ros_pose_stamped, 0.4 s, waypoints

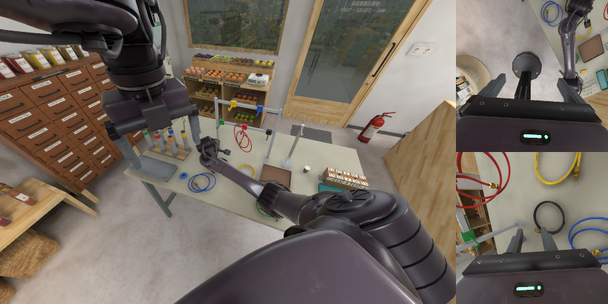R 657 -310 167, 37 -45 -81, -59 57 -58, 37. L 372 -58 573, 0 0 -100, 0 -100 0, 110. Camera 125 -45 787, 59 -37 -72, -53 -85 0
right_pose: {position: {x: 0.6572, y: -0.3098, z: 0.1667}, orientation: {x: -0.363, y: 0.880, z: -0.292, w: 0.091}}
right_gripper: {position: 0.0374}
left_pose: {position: {x: 0.3717, y: -0.0579, z: 0.5728}, orientation: {x: -1.000, y: 0.000, z: 0.001, w: 0.001}}
left_gripper: {position: 0.1100}

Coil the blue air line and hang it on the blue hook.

right_pose: {position: {x: 0.6618, y: -0.2539, z: 0.1233}, orientation: {x: -0.281, y: 0.947, z: -0.095, w: 0.126}}
left_pose: {position: {x: 0.3717, y: -0.0578, z: 0.5728}, orientation: {x: -1.000, y: 0.000, z: 0.000, w: 0.001}}
